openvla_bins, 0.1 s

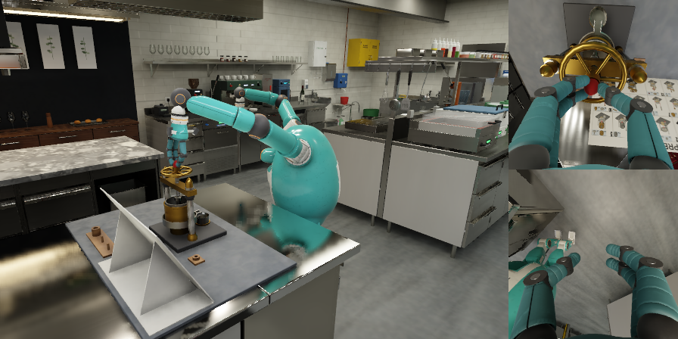R -91 -255 2170, 0 95 30, -5 -30 95, 37, tips 0 -28 145, 12 26 147, -12 27 147. L -286 -26 1241, -12 96 26, 65 28 -71, 10, tips 0 14 144, 12 -13 145, -12 -14 146. Base. Camera 658, 0 -95 -30

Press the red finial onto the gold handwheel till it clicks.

128 128 128 128 128 128 76 128 128 128 128 128 128 128 128 128 128 128 129 128 128 128 0 128 128 128 128 128 128 128 127 129 128 128 128
